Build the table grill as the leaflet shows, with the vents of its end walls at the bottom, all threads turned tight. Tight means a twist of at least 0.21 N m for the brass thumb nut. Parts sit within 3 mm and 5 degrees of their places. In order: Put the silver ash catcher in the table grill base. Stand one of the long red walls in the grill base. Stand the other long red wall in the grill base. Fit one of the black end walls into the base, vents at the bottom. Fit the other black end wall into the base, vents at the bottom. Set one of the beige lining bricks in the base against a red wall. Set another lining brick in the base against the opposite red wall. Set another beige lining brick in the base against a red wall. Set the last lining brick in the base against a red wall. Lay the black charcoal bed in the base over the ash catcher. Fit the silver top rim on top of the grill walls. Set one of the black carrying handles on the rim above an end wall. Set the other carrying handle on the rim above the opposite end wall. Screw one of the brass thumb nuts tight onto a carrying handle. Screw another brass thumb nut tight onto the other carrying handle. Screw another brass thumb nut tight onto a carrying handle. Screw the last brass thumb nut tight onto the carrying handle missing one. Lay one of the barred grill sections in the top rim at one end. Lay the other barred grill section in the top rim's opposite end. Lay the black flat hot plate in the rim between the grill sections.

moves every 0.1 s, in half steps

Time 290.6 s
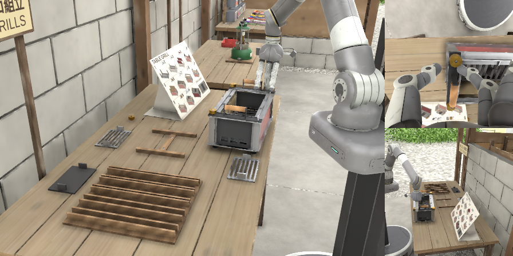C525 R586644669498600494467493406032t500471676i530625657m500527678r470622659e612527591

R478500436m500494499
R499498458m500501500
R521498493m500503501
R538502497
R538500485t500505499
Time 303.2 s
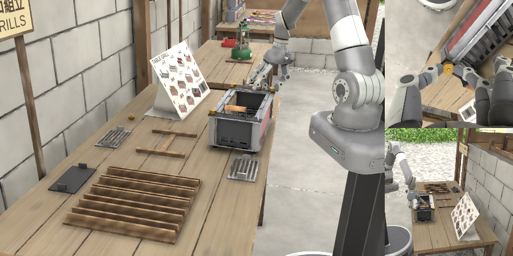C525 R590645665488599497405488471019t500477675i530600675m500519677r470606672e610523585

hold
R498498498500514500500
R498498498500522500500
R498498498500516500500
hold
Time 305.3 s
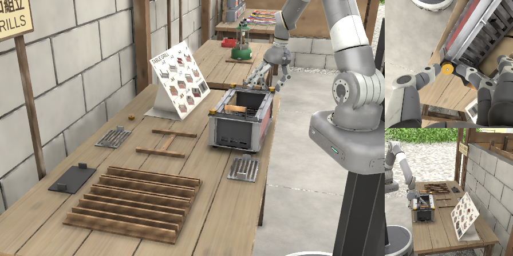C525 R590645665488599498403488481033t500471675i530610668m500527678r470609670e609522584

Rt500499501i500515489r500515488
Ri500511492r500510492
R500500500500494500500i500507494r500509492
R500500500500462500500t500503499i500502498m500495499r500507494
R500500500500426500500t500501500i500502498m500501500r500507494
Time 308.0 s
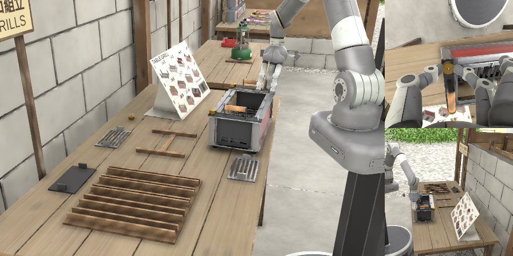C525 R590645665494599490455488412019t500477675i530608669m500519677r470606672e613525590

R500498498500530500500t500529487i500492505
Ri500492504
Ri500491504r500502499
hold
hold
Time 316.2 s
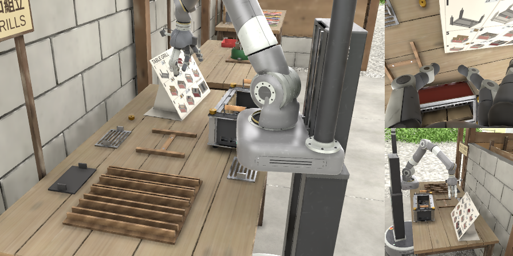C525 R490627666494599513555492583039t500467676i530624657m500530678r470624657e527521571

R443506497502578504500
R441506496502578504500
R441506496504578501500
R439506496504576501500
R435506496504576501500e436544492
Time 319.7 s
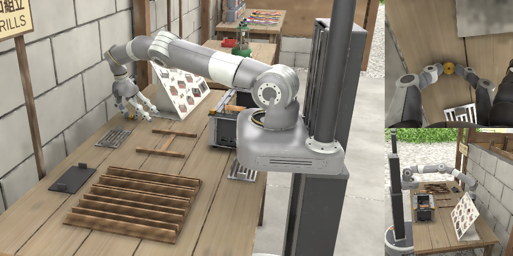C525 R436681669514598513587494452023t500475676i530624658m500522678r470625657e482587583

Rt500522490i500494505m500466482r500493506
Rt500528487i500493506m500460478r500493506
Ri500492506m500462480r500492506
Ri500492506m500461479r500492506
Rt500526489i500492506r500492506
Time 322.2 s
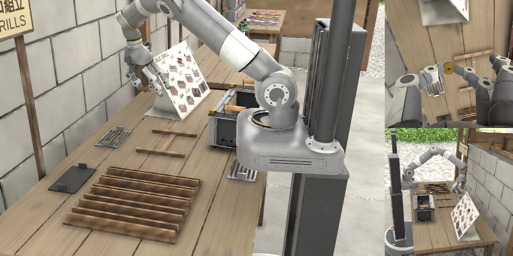C525 R457637642514598514587494452019t500478674i530594676m500520677r470594677e492541551

R543466488
R529488494
hold
R500498500
hold
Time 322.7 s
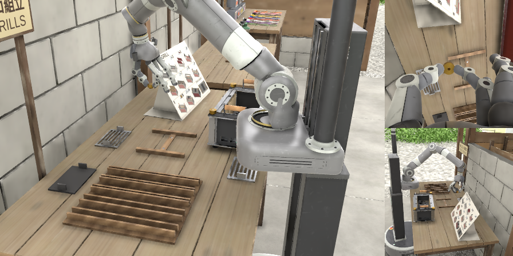C525 R462634641515598513587493452019t500478674i530594676m500520677r470594677e495536549

hold
B497500499
B489500496
B478500492
B467500487
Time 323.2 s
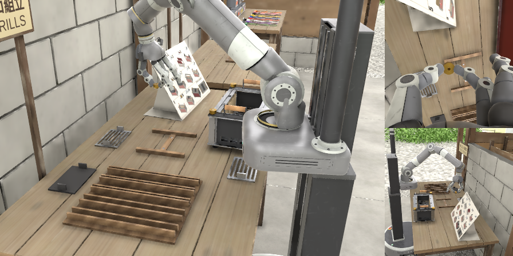C525 R470634642516598513586493450019t500478674i530594676m500520677r470594677e500537549

R504498499 B458501483
B450501480
Rt500523490m500463481 B443501479
Rt500518493i500497501m500471487r500497501 B438501478
R502498500t500513496i500494502m500479492r500496502 B436501476
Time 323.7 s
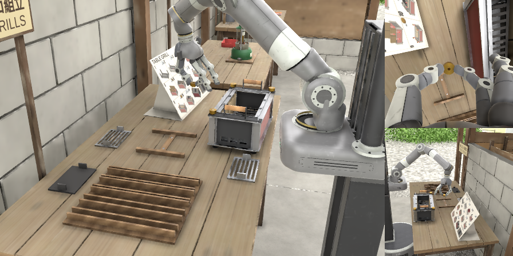C525 R510634647516598512582493443020t500477674i530593677m500521677r470593677e530537551

Rt500510497i500497501m500482494r500497501 B435501475
Rt500512496i500501500m500480492r500500499 B437501475
Rt500516494i500503499m500475489r500502499 B442501477
Rt500519493m500471487r500503499 B448501480
Rt500521491i500502499m500467484 B455501483
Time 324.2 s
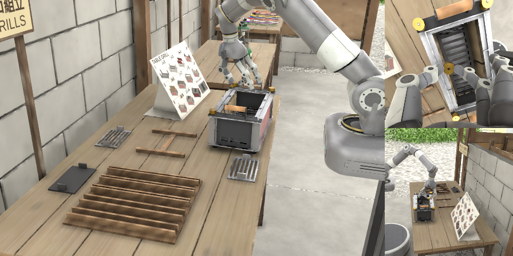C525 R552634648517598510577493437020t500477675i530593677m500521677r470593677e565536551

R498500498t500516494i500499500m500474489r500499500 B464501487
Rt500511496m500482493 B475501491
Ri500499500 B486500496
Ri500501500r500501500
Ri500502500
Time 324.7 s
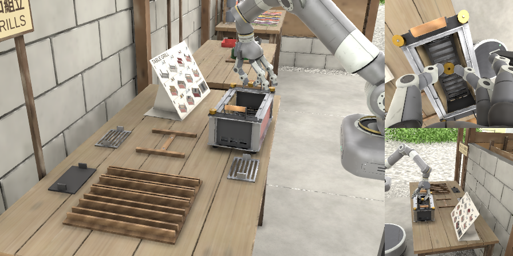C525 R564634647517598510575493435020t500477675i530593677m500521677r470593677e578536550

Rt500514495m500477491r500502499
Rt500517493i500501500m500473488
Rt500520492m500469485
Rt500522491m500465483
Rt500525489m500462480
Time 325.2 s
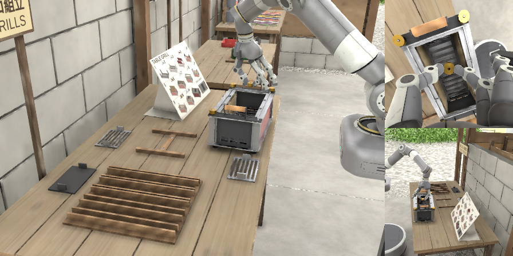C525 R564634647517598510575493435019t500477675i530595677m500520677r470594676e578536550

Rt500526488m500460478
hold
hold
R499498478500486500500
R500496454500472500500
R502494437500460500500
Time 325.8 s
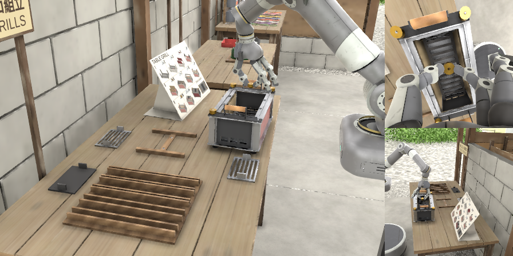C525 R564634643516598511582493443019t500478675i530595677m500520677r470594676e580532546

R501494433500450500500
R500496436500446500500
R500496439500444500500
R501496443500444498500
R501496445500446498500
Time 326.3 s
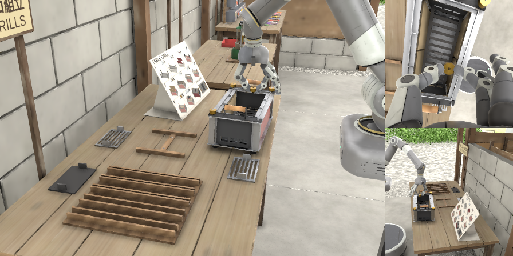C525 R564633625508598519599493492019t500478675i530595677m500520677r470594676e595519534

R501496447500448500500
R501496447498446500500
R501496447498446500500
R502496449500446500500
R501496447500446500500
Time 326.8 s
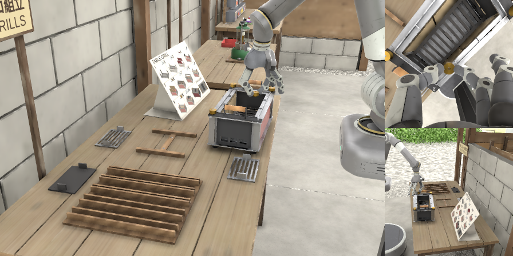C525 R564632611498598521590493543019t500478675i530595677m500520677r470594676e614510529

R501496445498446500500
R501496445498446500500
R501496445498446500500
R500498437498446500500
R502504437500448500500
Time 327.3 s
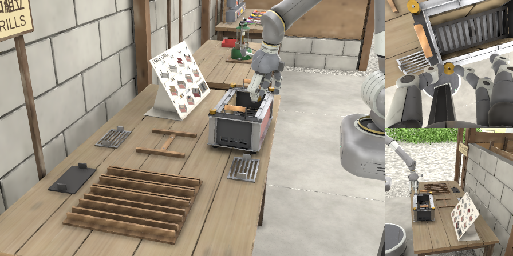C525 R564631595487598516556494583019t500478675i530595677m500520677r470594676e631507528

R501514447500456500500
R501522462498468500500
R499516480498484500500
R499506494
R500500500500500500500t500523490i500499500m500463481
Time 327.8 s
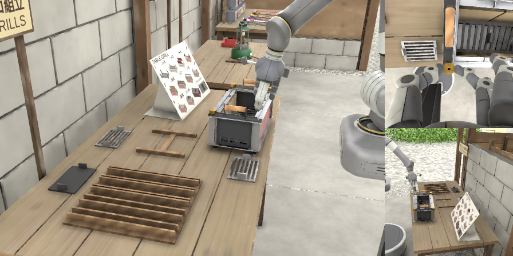C525 R564635586484598512533494594019t500478675i530595677m500520677r470594676e635506528

Rt500518493i500497501m500470487r500497502
Rt500513495i500495502m500478491r500494502
R500502500t500510496i500498501m500482493r500497501
R502514500i500501500r500501500
R502526500500498500500i500502499
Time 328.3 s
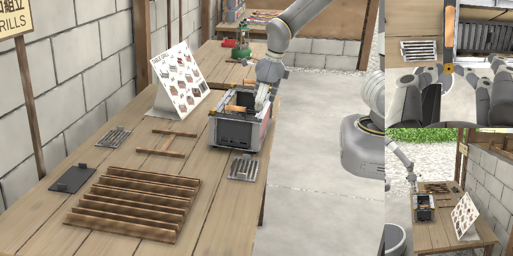C525 R564637586484598512533494594020t500477675i530592678m500521678r470592677e634506528

R500532500
R500528500i500502499r500501499
R500516500
Rr500501499
hold
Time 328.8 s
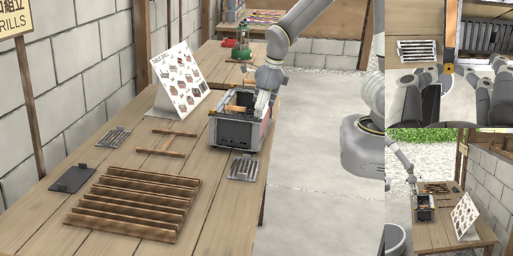C525 R564642586484598512532493594020t500477675i530594677m500521678r470593676e628507528

R500500500r500501500
R500502500t500509497m500486495
R502510500t500503499m500495498
R502516500t500499500m500501500r500499500
R500510500t500498500m500502500
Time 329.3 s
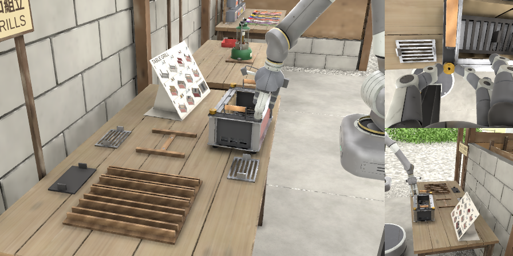C525 R564644586484598512533493594023t500475675i530594677m500522678r470594676e626507528

R498502500500500498500t500497500m500503500
R498500502497500490500t500497500
R496500502493500481500i500502499m500502500r500502499
R494500503491502475500
R492500503491502477500i500514493m500502500r500513494
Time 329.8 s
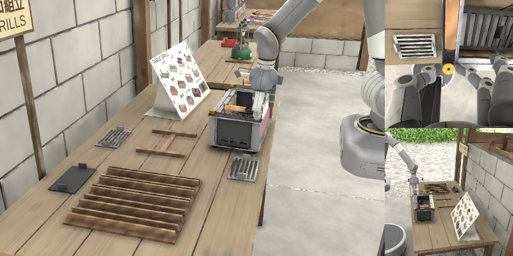C525 R564644587498600507533494594029t500472675i530596676m500525678r470595676e618509528

R483502506494500487500t500499500i500517491r500520489
R474502505t500499501i500516490
R474500487t500499501i500514490r500515489
R478498469i500513490r500512491
R499500478t500499500i500510492
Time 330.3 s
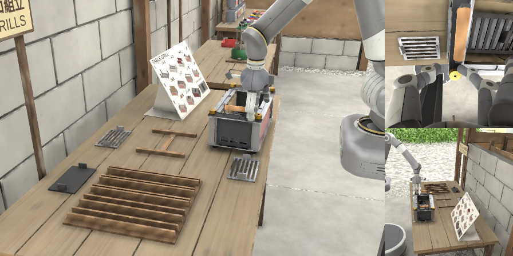C525 R558644584502600506532494595037t500471676i530620661m500531679r470621660e610511527

R522500497r500505496
R534500500m500495499
R537500489m500494499
R529500478m500493499
R522500479m500492498
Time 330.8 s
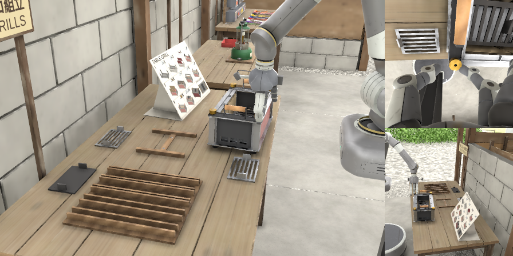C525 R565644582502600506532494595038t500471676i530624657m500532679r470624658e617509527

R525500521m500490498
R526500563m500490498
R507502552m500497499
R481500512m500502500r500501500
R466500502t500504500m500504501
